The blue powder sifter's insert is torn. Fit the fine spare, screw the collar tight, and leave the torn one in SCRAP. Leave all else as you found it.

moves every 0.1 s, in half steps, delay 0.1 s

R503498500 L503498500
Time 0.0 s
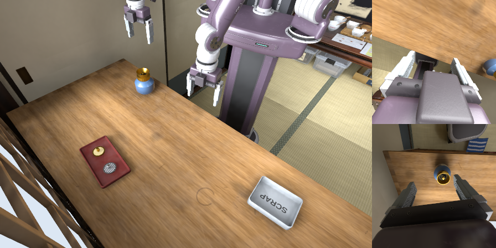C548 R451615477500600500587500450094e492504488 L516634402501600500414500551094e553522421

B500500497
B501500489
B501499478
B501498466
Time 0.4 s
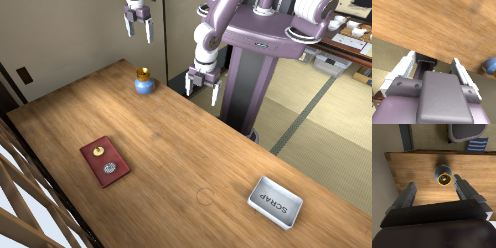C548 R450615480500600500585500447094e492504491 L513634404501600501416500554094e551522422

B502498456
B503498447
B503497439
B503496432
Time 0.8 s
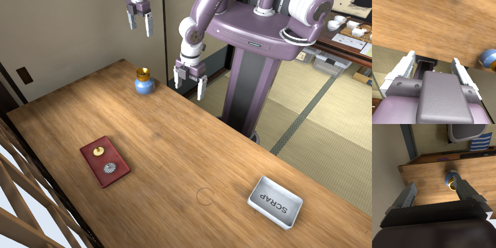C548 R449615499500600500576500435094e492504503 L499634415501600500425501566094e540522426

B503496427
B503497423
B503497421
B504496421
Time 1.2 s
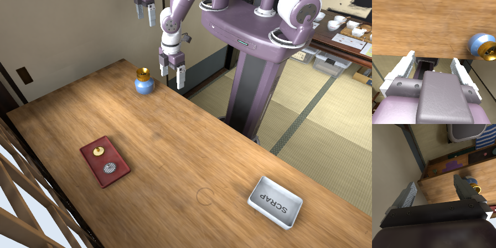C548 R453616527500600500559500419094e496504521 L483634433501600500442501581094e525522436

B504496422
B503496425
B503497430
B503497436
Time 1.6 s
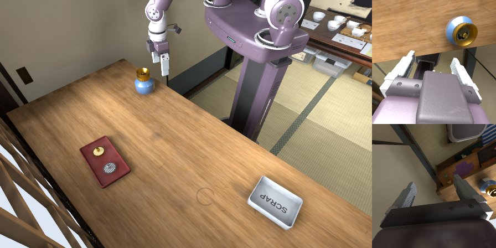C548 R463616553500600500540500408094e504504538 L471634455501600500462501592094e513522448

B503497444
B502498453
B501499462
B501499473
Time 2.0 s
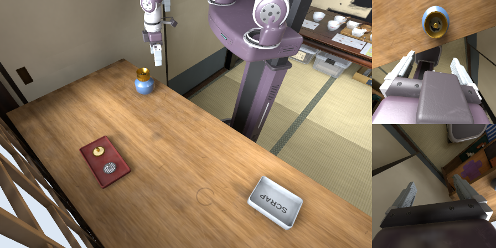C548 R473616568500600500526500403094e511504547 L466634470501600500476501597094e507522457

B501499484
hold
hold
hold
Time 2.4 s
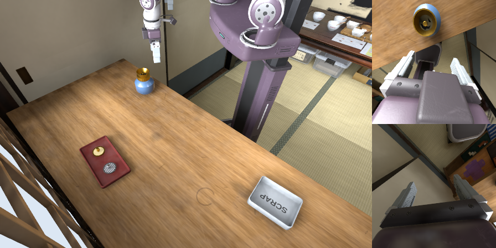C548 R475616571500600500523500403094e512504549 L466634473501600500478501598094e505522459

hold
hold
R486500503509488515500 L500498496500524502500
R467502505521476530500 L497496492500546502500
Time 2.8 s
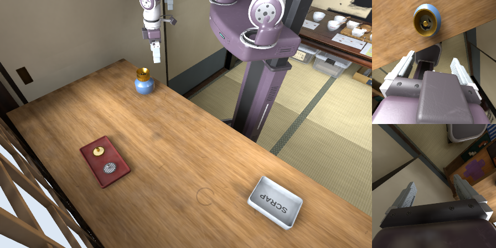C548 R474616572495600502526504404094e513504548 L466634473500600500485500599094e506521459

R455502504532464543500 L497496488500556502500
R448500499541454552500 L497496488500560504496
R451500491547450553500e505512486 L497496490500560504500
R458500482551448551500e484520495 L497496492500558502495
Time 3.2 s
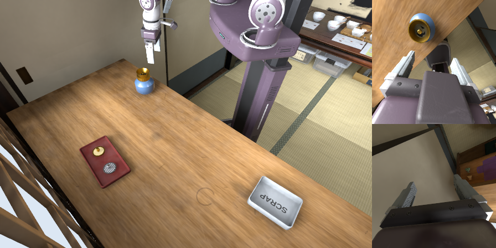C548 R463617572458588522546541422094e515505544 L465634471498600500528500596090e506521457

R462500476556448547500e466538503 L495498491500560502500
R463502466558448544500e460560502 L495498489498560504500e498502496
R468504461562450540500 L495496489498560504500
R472504453565452538500 L497496490498558504500
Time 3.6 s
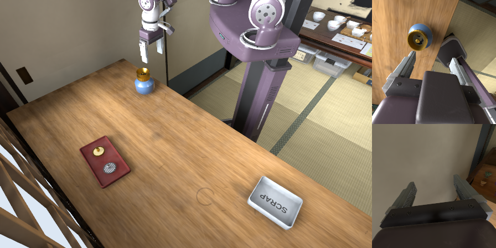C548 R454618566424558531548581467094e507517544 L463634469497600501567502574089e505520456

R477506448567454534500 L497496490498558504500
R479510442571456531500 L497496490498560504497
R482512434574458527500 L497496490498560504500
R485516426574458525500e460610482 L497496490496558504500e498498496
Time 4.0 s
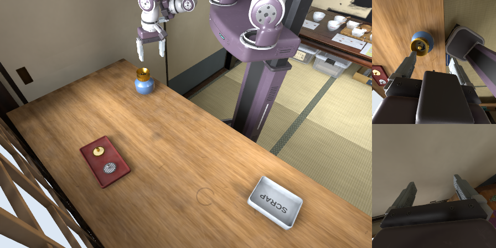C548 R448620554406524524530591527094e498539542 L462633467494600501593505537086e506520455

R488522416574458525500 L497496490496558504500
R491528407572454523500 L497498490496560504497
R494534397568448521500 L497496490496560504500
R499540387565444518500 L497496490496558504500
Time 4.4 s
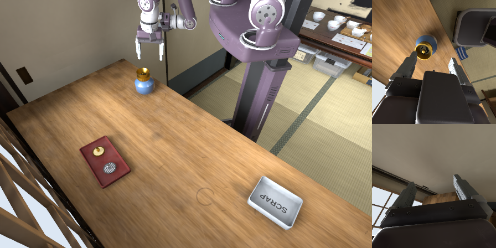C548 R445626535400501498499566575094e493559539 L461633465493600501599508493083e506519453

R503546382559436514500e481560512 L497496490495558506500e496500496
R510552378553430509500 L495496489495560506500
R515556381546424506500e504524516 L495496491494560503500e496498496
R519556385542420502500 L497496490494558503497
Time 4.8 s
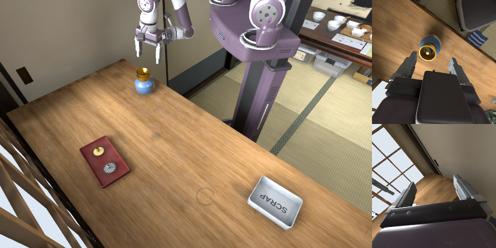C548 R446637510413502452454531583094e491569540 L459632463490600502586509451083e505519452

R524554396540418502500 L499496490493558505500
R527554404538416502500 L497496490493558505500
R530554412534416505500 L495496489494558503500
R529552422529420507500 L495496489494560503497
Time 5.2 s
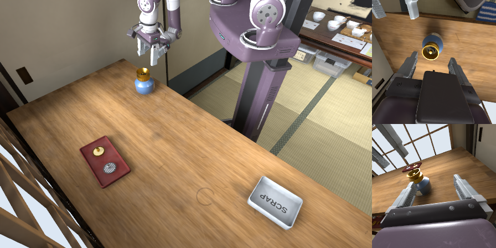C548 R451649489454518413413510548094e489571539 L458632461488599502557509418080e505518451

R524542442523434508500 L495498489493560505500
R518530460515450509500 L497496490491558505500
R512516479508472505500 L499496492492552503500
L499496494494544503500
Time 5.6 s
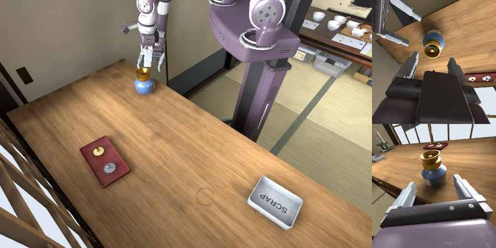C548 R454656480486527405401500514094e484576535 L457631459486599502517505402077e505518450

R504498500502500500500 L500496496498528504500
L502498496498514502500
hold
L502498498500502500500
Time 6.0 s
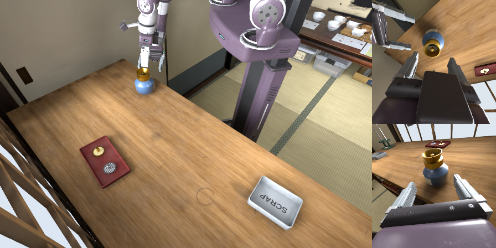C548 R454656480486527405401500514094e484575535 L457631459485599502503503400077e506518449

hold
hold
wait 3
R502496498
hold
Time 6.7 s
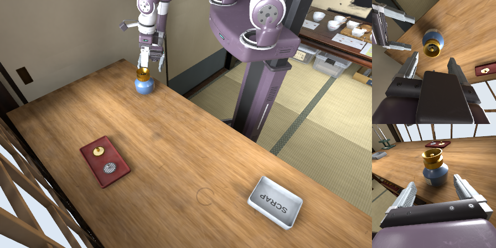C548 R454656480486527405401500514094e484575534 L456631459485599503502503400077e506518449

L504498498
hold
hold
R498514482
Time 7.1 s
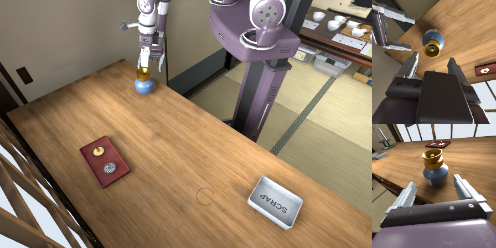C548 R454655480486527405401500514094e484575534 L457631459485599503502503400077e506517449

R493530463
R491538449
R489536443502500500500
R492528441
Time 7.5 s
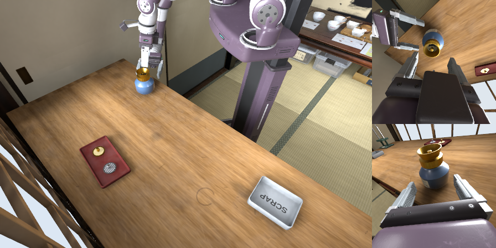C548 R452663470487527405401500514094e483583527 L457631459485599503502503400077e506517449

R493516445
R495508451
R496502455 L502498500
R498500462
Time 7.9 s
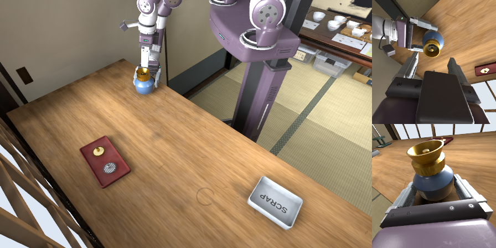C548 R450665459487528405401500514094e484586520 L457631459485599503502503400077e506517449

R497498468
R498498480
hold
hold
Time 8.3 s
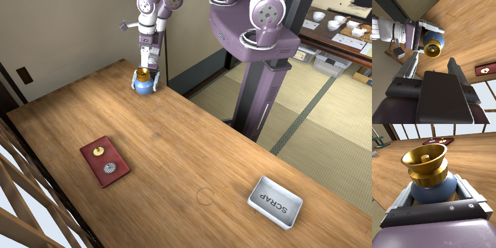C548 R449665454487528405401500514094e484587517 L457631459485599503502503400077e506517449

hold
R502498498500500502460
R502498498500500502460
R502498498500500500490
R502498500500500500490
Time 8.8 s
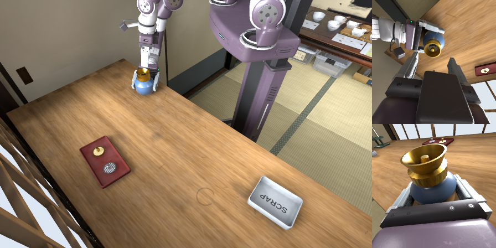C548 R449665454487528405401500514093e484587517 L457631459485599503502503400077e506517449

R502498500500500500490
hold
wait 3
L494516501499500494500
L485536505497500486500
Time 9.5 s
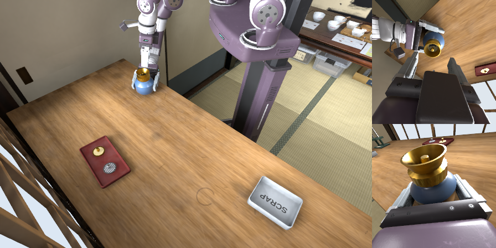C548 R449665454487528405401500514093e484587517 L457631459486599503502503400077e504519449

L479558506496500482500
L479570506498500482500
L487568505499500488500
L496558502
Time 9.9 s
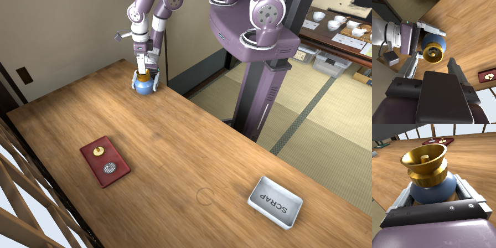C548 R449665454486528405401500514093e484587517 L452644460500600500503500400077e495534451

L500544500
L502530500500500502500
L502514500
hold
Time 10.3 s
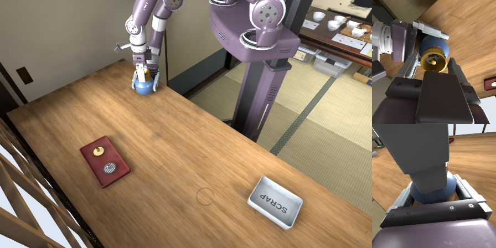C548 R449665454486528405401500514093e484587517 L452653460500600500503500400077e492540452

hold
L502504500
L502510500500500500460
L502508500500500500460
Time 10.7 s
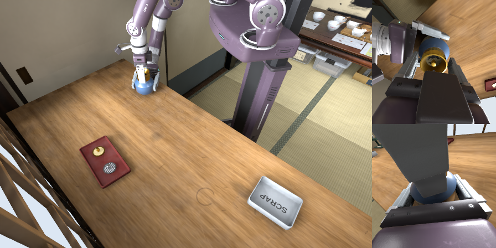C548 R449665454486528405401500514093e484587517 L452655460500600500503500400073e492540452

L502502498500500500460
L502498498500500500490
L502498498500492500490
L502498500500454500490
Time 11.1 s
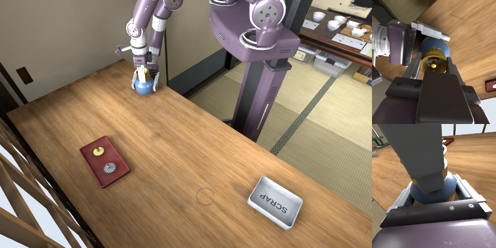C548 R449665454487528405401500514093e484587517 L452655460500600500504500400060e492541452

L502498500500412500500
L502498498500392500500
L502498498502388500500
L502498498502388500500
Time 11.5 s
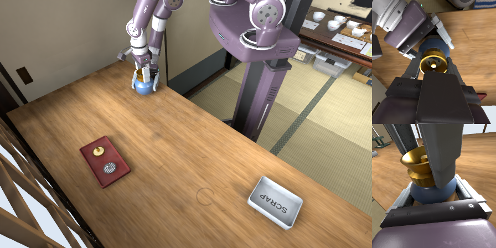C548 R449665454487528405401500514093e484587517 L452655460500600500570500428060e492541452

L502498500500388500500
L502498500500388500500
L502498498502388500500
L502498498502388500500
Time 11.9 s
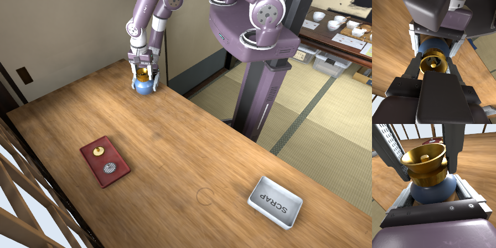C548 R449665454487528405401500514093e484587517 L452655460500600500600500504060e492541452

L502498498502388500500
R502498500500500500500 L502498500502388500500
L502498500502390502500
L502498500502390502500
